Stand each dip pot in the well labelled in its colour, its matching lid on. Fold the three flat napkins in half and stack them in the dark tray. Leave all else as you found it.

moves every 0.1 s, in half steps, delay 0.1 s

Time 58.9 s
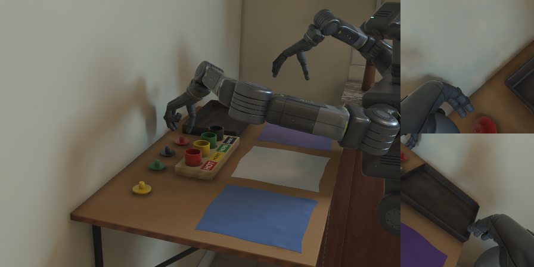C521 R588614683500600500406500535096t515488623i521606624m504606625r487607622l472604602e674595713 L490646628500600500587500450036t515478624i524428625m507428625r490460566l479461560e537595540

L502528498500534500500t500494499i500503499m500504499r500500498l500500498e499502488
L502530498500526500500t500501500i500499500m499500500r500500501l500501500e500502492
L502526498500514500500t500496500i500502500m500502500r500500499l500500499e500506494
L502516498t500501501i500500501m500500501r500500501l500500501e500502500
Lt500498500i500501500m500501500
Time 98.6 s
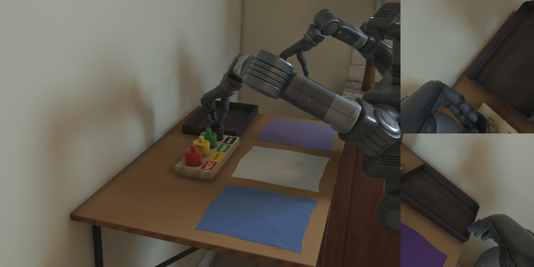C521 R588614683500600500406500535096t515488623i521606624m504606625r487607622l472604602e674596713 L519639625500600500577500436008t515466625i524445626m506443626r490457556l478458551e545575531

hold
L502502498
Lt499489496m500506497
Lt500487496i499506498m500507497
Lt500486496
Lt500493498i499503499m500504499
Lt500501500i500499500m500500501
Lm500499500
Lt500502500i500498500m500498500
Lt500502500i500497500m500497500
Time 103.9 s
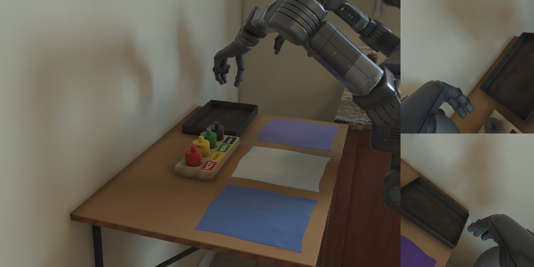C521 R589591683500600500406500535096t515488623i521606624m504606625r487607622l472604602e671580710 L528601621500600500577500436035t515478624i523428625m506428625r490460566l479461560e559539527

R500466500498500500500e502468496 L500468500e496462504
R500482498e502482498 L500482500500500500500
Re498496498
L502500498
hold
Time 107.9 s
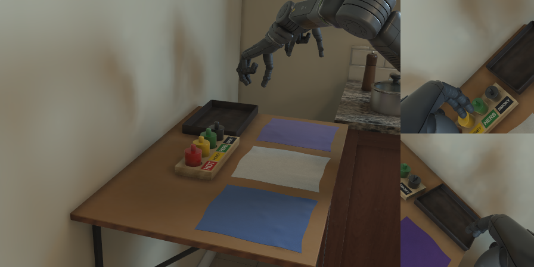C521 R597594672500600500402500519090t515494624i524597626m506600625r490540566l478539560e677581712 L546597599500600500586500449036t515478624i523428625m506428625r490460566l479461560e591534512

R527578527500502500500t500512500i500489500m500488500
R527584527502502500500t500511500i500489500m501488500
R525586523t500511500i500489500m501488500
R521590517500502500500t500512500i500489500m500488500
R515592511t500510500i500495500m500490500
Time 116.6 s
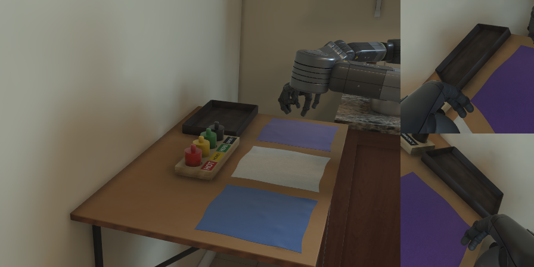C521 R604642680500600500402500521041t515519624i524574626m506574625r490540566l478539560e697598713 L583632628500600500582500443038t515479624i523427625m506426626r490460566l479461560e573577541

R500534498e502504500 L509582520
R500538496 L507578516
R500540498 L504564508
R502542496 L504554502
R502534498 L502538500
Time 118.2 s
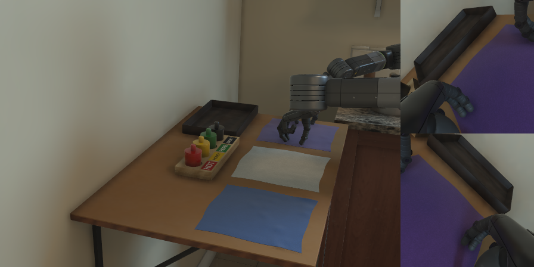C521 R604656680498600501402498521041t515519624i524574626m506574625r490540566l478539560e697601713 L585656632498600500582502442039t514480624i523426625m506426625r490460566l479461560e573590547

hold
Rt500502500i500498500m500499500 Lt501498500i500501500m500502499
Rt501507499i500496499m500496499r500500499l501500499 Lt501492499i500504500m500505499r500500498l500500498
Rt500501500i500499500m500499500r500500501l501500500 Lt502486497i500507499m500507498r500500497
Rt501507499i500497499m500497499r500501500l500500499 Lt502479495i499510498m500509497l501500497
Rt500501500i500499500m500499500r500500501l500500501 Li499508498m500507498r500500497l501499497
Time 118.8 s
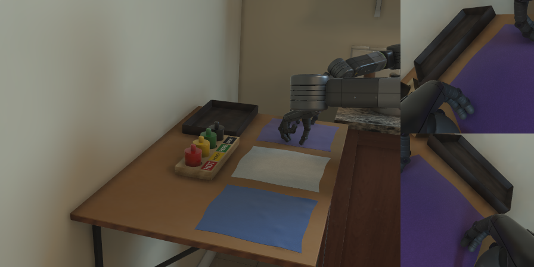C521 R604656679498600501402498521037t515520624i524572625m506572625r490540566l479539559e697601713 L586657632498600500582502442023t515470623i523433624m506433623r490460563l479461558e574590547

Rt500505500i500498500m500498500l500501500 Lt500508502i500496501m500496502r500500502l500500502
Rt501513498i499495499m500495499r500500498l500500498 Lt499515504i501493502r500500502l500500502
Rt502522495i499491498m500491497r500500497l501500497 L500500496i501492502r500500503l500501502
Rt500505499i500499500m500499500r499500500l500500501 L500502496500500500500t499510502i501493502r500500502l500500501
Rt500495501i501505501m500505502r500500502l500500502 Lt499509501i501494501
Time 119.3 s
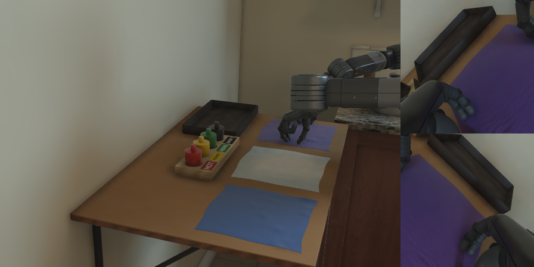C521 R604657680498600501402498521016t516533622i523564624m506565623r490540564l479539557e697602713 L585656632498600501582502442027t515471623i523430625m506429625r490460565l479461559e573590547

Rt499488503i501508502 Lt499510501
Rt499488503i501507502r500500501 Lt500510501
Rt499493502i500502501m500501501 Lt500506501i500499500
Rt499493502i500499500m500499500 Lt500498500i500504499m500502499r500500499
Ri500498500 Lt501492499i499507499m500504499r500500497l500500498
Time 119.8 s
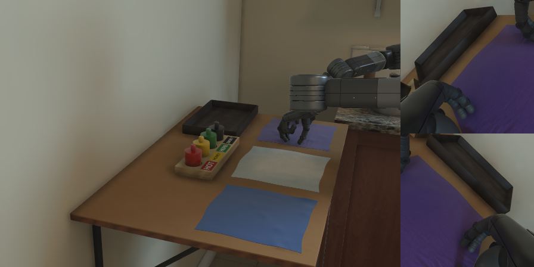C521 R603656680498600501402498521028t515528624i524571626m506570626r490540566l479539560e697601713 L585656632498600501582502442031t515475624i524429626m506429625r490460566l479461559e573590547

Rt499492502 Lt501487497i499509498m500507498l501500497
Rt499491501i500499500 Lt501487497r500500497
Rt499495501i500498500m500498500 Lt501489498i500505499m500505499r500500497l501499497
Lt499509503i501496502m500497502r500500502l500500502
Rt499495501 Lr500500502l500500502
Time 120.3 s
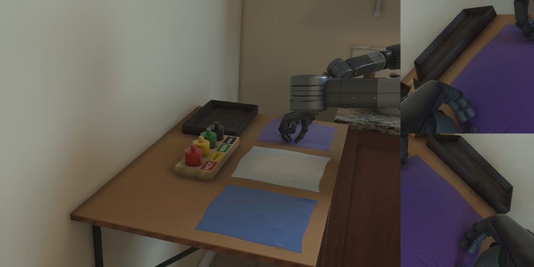C521 R603656680498600501402498521025t515528624i524568626m506568625r490540566l479539560e697601713 L585657632498600501582502442011t516463622i523437624m506436624r491460562l479460556e573591547

Rt499498501i500497500m500498500 Lt499508503i500495502m500497502r500500504l500501504
Rt500503499i500496499m500498499r500500499 Lt499508502i500497501m500500501l500500502
Rt501508498i499493498m500495498r500500497l500500497 Lt500507501i500497500
Rt501509497i499494498m500495498l501500497 Lt500509501i501497500
Rt501509498r500500497 Lt500507502i501499501m500502500
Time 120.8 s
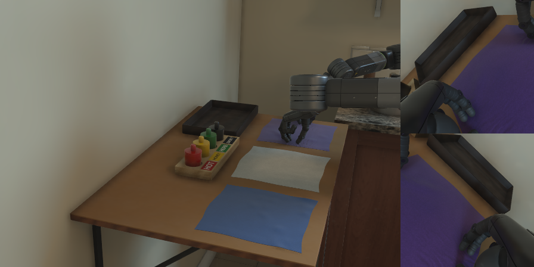C521 R604656680498600500402498521016t516532623i523562624m506563624r490540564l479539557e698601713 L585656632497600501582503442021t515469623i524433625m506434625r491460566l479461560e573590547

Rt501514496i499495499m500495499r500500497l501501498 Lt500504501i501500500
Rt499493502i501504502m500502502r500500503l500500503 Lt500495499i499504499m500504498r500500499l500500499
Rt499497501i501502501m500501501r500500503l500500503 Lt501488497i499508498m500507498r500500497l500500497
Rt500501500i500500501m500499500r500501500l500500501 Li499507498m500506498l501500497
Rt500503500i500499500r500500497l500500497 Lt501491498i499503499m500503499r500500497
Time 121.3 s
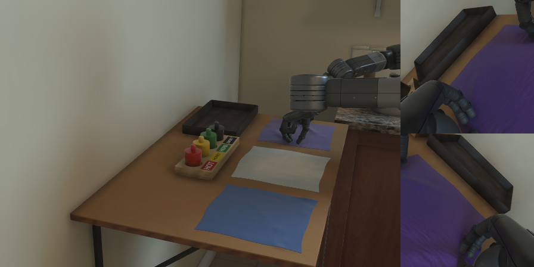C521 R604657680498600501402498521010t516536622i523560624m506562624r490540565l479539559e697602713 L585657632498600500582502442007t516462622i523439624m506441624r491460564l479461557e573591547

Rt500504499i500498499m500497499r500500497 Lt501493498i499504499m500503499r500500497l501499498
Rt500502500i500498500m500498500r500500497l501501498 Lt499510503i501498502m500496502r500500502l500500502
Rt500505499i500497500m500497500r500500497l501501498 Lt499510503i501497502m500496502r499500504l500500503
Rt500507498i499496499m500497499l501501498 Lt499505502i500498501m500499501r499500503
Rr500500497l500500498 Lt499504502i500499501m500499501r500500502
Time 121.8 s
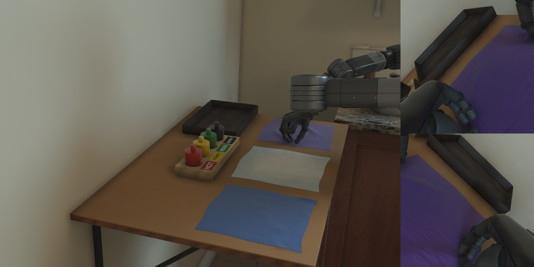C521 R604657680498600501402498521001t516542622i523558624m506557623r490540560l479540554e697602713 L585657632498600501582503442010t516464623i523440625m506439625r490460565l479461559e573591547

Rt500505499i499496499m500497500l500500498 Lt500501500m500501500
Rt500502499r500501498l500500498 Lt501493498i500504499m500504499r500499499l500500499
Rl500501498 Lt501485495i499508497m500508497r500500497l500500497
Rt500500501i500498500r500501499 Lt501487496
Rt499490504i501504502m500505502r500500509l501498508 Lt499508503i500499501m500497502r500500501l500500501
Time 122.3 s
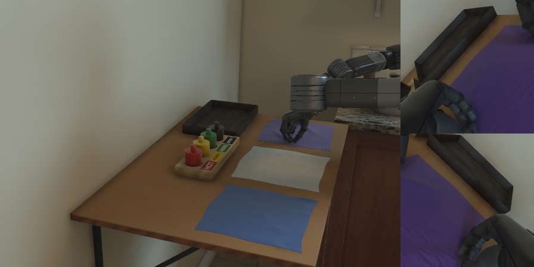C521 R603657680498600501402498521000t516544621i522555624m506555623r490541557l478541552e697602713 L585657632498600501582502442000t516454620i523443624m506445623r490460563l479460557e573591547

Rt500492503i501504501m500502501l500498508 Lt499511503i501496501m500496502
Rt500499500i501501500m500499500r499500506l500499506 Lt499505502i500499501m500499501
Rt501506498i500497499m500494499r499501498l500501499 Lt501493498i500502499m500504498r500499498l500500498
Rt502513495i499493498m499492497r500500497 Lt501485495i499507498m499508497r500500497
Rt502515494i499492497m499492496r500500497 Lt502484493i499508497m499508496l501500497
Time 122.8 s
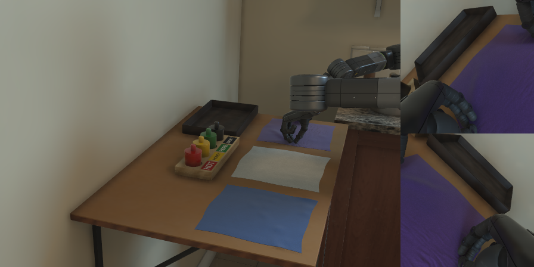C521 R603657680498600501402498521000t516545621i523555624m506553624r490541563l479540557e697602713 L585657632497600501582502443000t516455621i523443624m506446623r490459563l478460557e573591547

Rm499494497r500500497l501500498 Lr500500497l501499498
Rt499492503i501501501m501502502r500500503l500499503 Lt499508504i500496502m501497503r500500503l500500503
Rt499495504i500499502m501500503 Lt499507504i500496501m501499503l500501504
Rt499496503m501499502 Lt499505503m501501502
Rt499501502i500496501m500496501 Lt499499502m500504501
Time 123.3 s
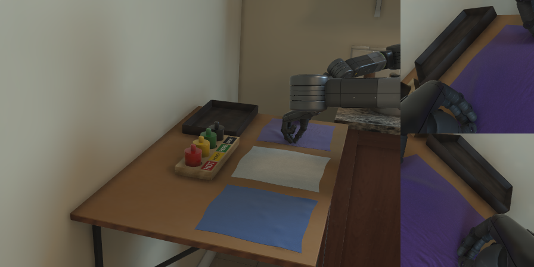C521 R603656680498600501402497521000t516542624i524554626m507552625r490541565l479539559e698601713 L585657632497600501582503443000t516457623i523441625m506446625r490460566l479461559e573591547

Rt499503500i500494499m500495500 Lt499498501m500505500
Rt499504500i500493499m500495500 Lt499497500i500499500m500505500
Rt500505499i499496499m500497499 Lt500497499i500501500m500502499
Rt501512495i498493497m499494496r500500498l500500498 Lt500490496i500505499m499505497r500500498l500499498
Rt502521491i496489495m498490494r500500497l501500497 Lt501482492i499509497m499508495r500500497l501500497
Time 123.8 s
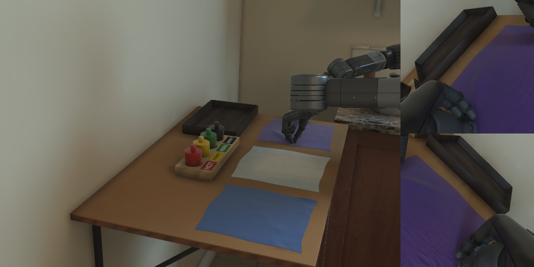C521 R603656680498600501402498521000t515543625i524551626m507549626r490541565l479539559e697601713 L585656632498600501582502442000t516455624i523441625m506450625r490460565l479461559e573590547

Rt502523490i496487495m498489494 Lt502480491i499509497m499510495l501500497
R500504496500500500500r500500497l501501497 Lr500500497l501500497
Rr500500497 Lr500500497
Rl500500498 Ll500500498
Rr500500497l500500498 Lr500500497l500500498
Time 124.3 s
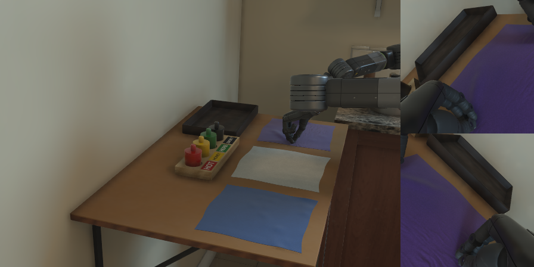C521 R604656680498600501402498521000t516545624i524550626m507546624r490540560l479539554e698601713 L585657632497600500582502443000t518452623i524443624m508451625r491460560l479461554e573590547

Rl500500498 Ll500500498
Rr500501497l500501498 Lt500483492r500499497l500499498
Rl500501498 Ll500499498
Lr499499498
R500498498r499501499l500501499 L500498498500500500500r499499499l500499499
Rl500501499 Lr499499499l500499499
Rr500501499 Lr500499499l500499499
Rr500501499 Lr500499499
